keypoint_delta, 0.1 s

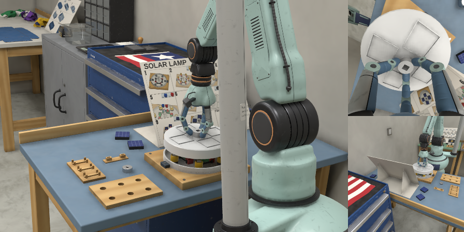R 97 535 1360, 0 100 -1, -53 1 85, 28, tips 0 -23 147, 19 11 147, -18 11 146. Base. Camera 655, 1 34 94, 100 -4 0

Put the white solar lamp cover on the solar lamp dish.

R501514499491500513507500488t500515493i483487491m516490491 B500500500
